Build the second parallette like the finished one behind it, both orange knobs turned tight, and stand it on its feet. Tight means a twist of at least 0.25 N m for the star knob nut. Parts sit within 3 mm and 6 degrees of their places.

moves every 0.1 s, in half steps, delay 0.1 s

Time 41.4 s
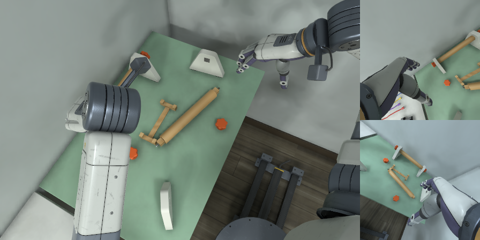C565 R548630343500600500412500548096t515488623i521606624m504606625r487607622l472604602e632634347 L452626309500600500588500452096t515512623i521394624m504394625r487393622l472396602e467610220

hold
Lm500502500
Li498500500m500519499r500511501l500502501
Li496500500m500544485r500542494l502524507
Li495500500m502555462r502563467l506554496
Lm502541456r503551448l507561468
Li498500500m502518469l504537454
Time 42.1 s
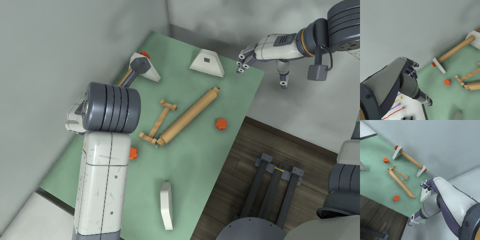C565 R548630343500600500412500548096t515488623i521606624m504606625r487607622l472604602e632634347 L452626309500600500588500452073t515512623i516395624m505452591r489457591l477450598e467610220

Ll502511463
Lm500501494l500500484
Lm500500495r500499495l501500495
Rm500498500 Ll500500498
Ri498500500m500481499r500489501l500498501
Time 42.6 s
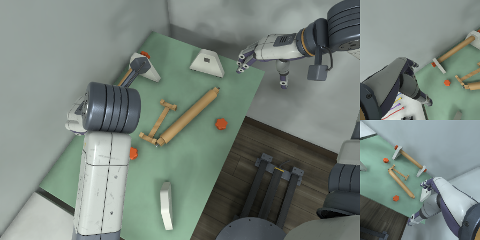C565 R548630343500600500412500548096t515488623i521606624m504606625r487607622l472604602e632634347 L452626309500600500588500452072t515512623i515394624m506457574r490460567l479461560e467610220

Ri496500500m500456485r500458494l502476507
Ri495500500m502445462r502437467l506446496
Rm502459456r503449447l507439468
Ri498500500m502482469r502477457l505461455
Rl501489465
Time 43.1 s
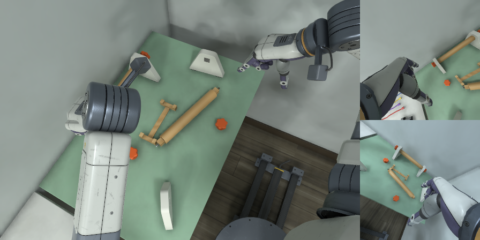C565 R548630343500600500412500548071t515488623i516604624m506544581r490540574l479538577e632634347 L452626309500600500588500452072t515512623i515394624m506457574r490460566l479461560e467610220

Rm500499494r500500496l500501484
Rm500500495r500500498l500501494
R500494500r500501495l501500497 L500494500
R500480500r500500498e500482500 L500480500e500482500
R500464500r500500498e500464500 L500464500e500464500
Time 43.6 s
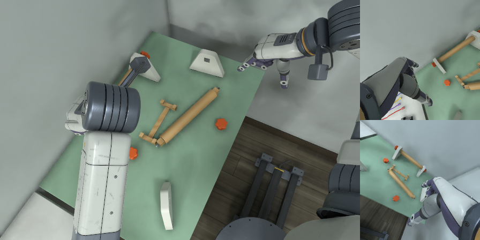C565 R548629343500600500412500548072t515488623i516605624m506544574r490540567l479539560e632632347 L452624309500600500588500452072t515512623i515394624m506457574r490460566l479461560e468609220

R500452500r500500499e500452500 L500452500e500452500
R501450498e499452502 L501450498e502450501
R500454500e499454502 L500454500e500454500
R500466500e504460498 L500466500e497462497
R500484500 L500484500
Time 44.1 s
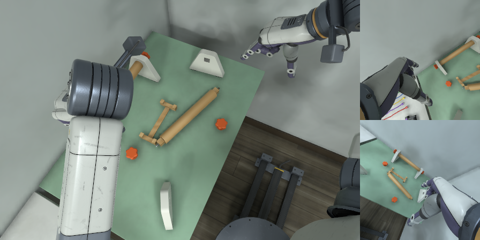C565 R548617343500600500412500548072t515488623i515605624m506544574r490540567l479539560e632621347 L452612309500600500588500452072t515512623i515394624m506457574r490460566l479461560e468597220

hold
hold
R499498502 L499498502
hold
hold
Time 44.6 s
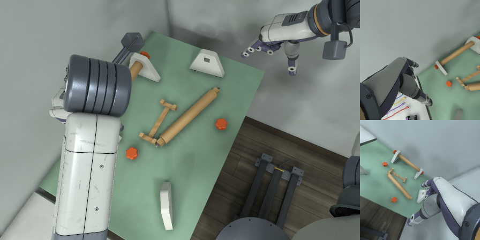C565 R548617343500600500412500548072t515488623i515605624m506544574r490540567l479539560e632620347 L452612309500600500588500452072t515512623i515394624m506457574r490460566l479461560e467596220

hold
R500500503
R502504507500504500500
R505506509497506500500
R507510514496508499500
R508514519494512501500
R509518523494514501500e508522494
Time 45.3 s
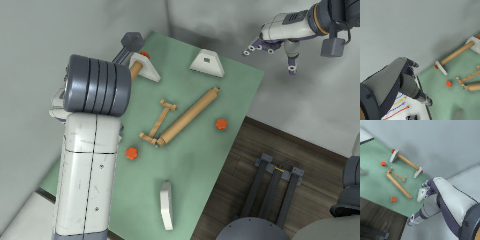C565 R549618345500600498414501552072t515488623i515605624m506544574r490540567l479539560e634621346 L452612309500600500588500452072t515512623i515394624m506457574r490460566l479461560e467596220

R511522524494516501500e508524494
R511526527493518502500e506528492
R513532529492518501500e508530491
R512536530489520501500e504536493
R510542532489522501500e502538491
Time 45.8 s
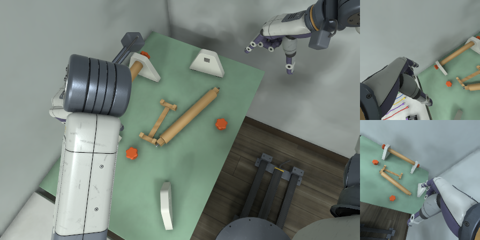C565 R552625352498600491423504564072t515488623i515605624m506544574r490540567l479539560e635629344 L452612309500600500588500452072t515512623i515394624m506457574r490460566l479461560e467596220

R507548529487522500500e502542491
R504554527486520501500e495548491
R499556523484520500500e494552492
R494562521484520500500e485556493
R485564516484518500500e478556495
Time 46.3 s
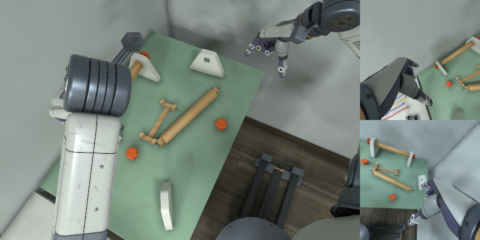C565 R553638358495598479437513576072t515488623i515605624m506544574r490540567l479539560e634642342 L452612309500600500588500452072t515512623i515394624m506457574r490460566l479461560e467596220

R475568508484516500500e470558496
R466570501483514499500e461558497
R457568493483510499500e456558497
R446564487486506499500e447554498
R437562479488504498500e439552499
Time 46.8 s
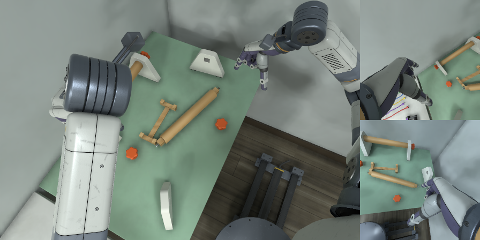C565 R544656359492593465446526580072t515488623i515605624m506544574r490540567l479539560e624657341 L452612309500600500588500452072t515512623i515394624m506457574r490460566l479461560e467596220

R428556472490502497500e432548501
R421550464490500497500e425544500
R415542456494498498500e419538501
R411534451497496497500e416530501
R411526445501494496500e412522503
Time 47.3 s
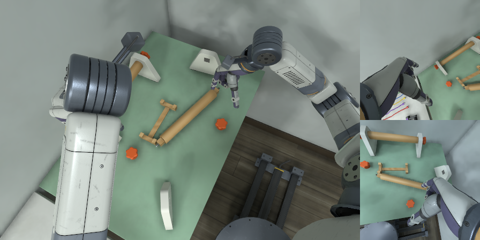C565 R524669349494590457447534578072t515488623i515605624m506544574r490540567l479539560e604668342 L452612309500600500588500452072t515512623i515394624m506457574r490460566l479461560e467596220

R409518441503492497500
R410510436507490498500
R416502436510488498500e412498500
R421496435514488499500e416490501
R425492436516490500500e418484500
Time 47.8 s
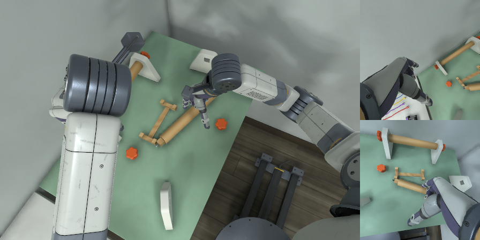C565 R501672334501593462442531575072t515488623i515605624m506544574r490540567l479539560e580668342 L452612309500600500588500452072t515512623i515394624m506457574r490460566l479461560e467596220

R430490437517490501500e422480498
R437486441517490501500e426476496
R445484444519490502500e433476494
R451482449519492502500e437472495
R457482454519492502500e443470494
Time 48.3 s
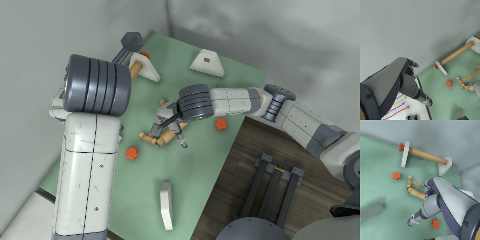C565 R485669319503597478435519574072t515488623i515605624m506544574r490540567l479539560e561662341 L452612309500600500588500452072t515512623i515394624m506457574r490460566l479461560e467596220

R463482460519494502500e450470495
R470484465517494504500e458472494
R473486470515496504500e463474495
R478488474513496503500e470476496
R484490479512496502500e475480495
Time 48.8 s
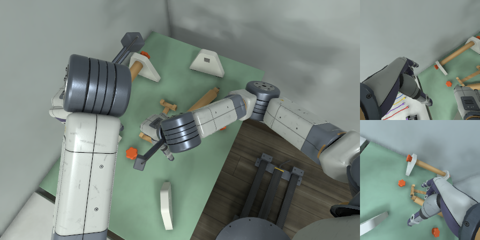C565 R476665310501600494431506572072t515488623i515605624m506544574r490540567l479539560e550655340 L452612309500600500588500452072t515512623i515394624m506457574r490460566l479461560e467596220

R487492484509496502500e481482498
R490494490506498502500
hold
R498498499502500501500
R500500500
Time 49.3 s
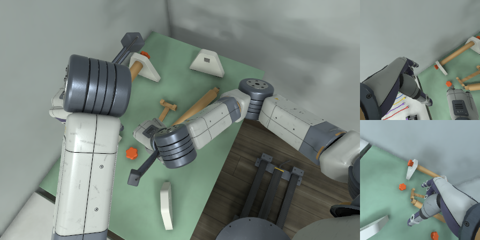C565 R473663307500600500430500571072t515488623i515605624m506544574r490540567l479539560e546652339 L452612309500600500588500452072t515512623i515394624m506457574r490460566l479461560e467596220

hold
hold
B500497500
B500487500
B501473500
B501460500
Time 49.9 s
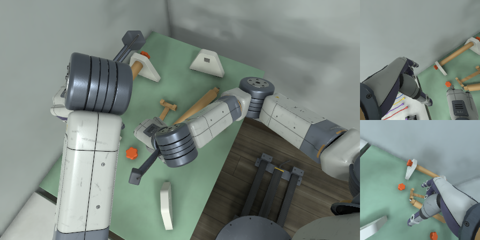C565 R475663311500600501430500571072t515488623i515605624m506544574r490540567l479539560e549652344 L454611312500600501588500453072t515512623i515394624m506457574r490460566l479461560e470596225

B501449500
B501442499
B501438499
B501438500
B501442500
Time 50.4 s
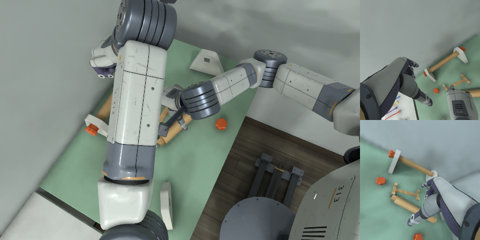C565 R490663340500600500430500571072t515488623i515605624m506544574r490540567l479539560e563652371 L469612341500600500588500452072t515512623i515394624m506457574r490460566l479461560e484596252

B501449500
B501460500
B501472500
B500485500
hold
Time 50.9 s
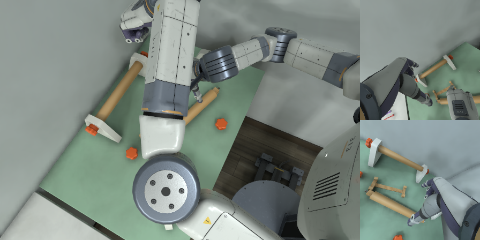C565 R499663358500600500430500571072t515488623i515605624m506544574r490540567l479539560e572652389 L478612359500600500588500452072t515512623i515394624m506457574r490460566l479461560e493596270

hold
hold
hold
hold
hold
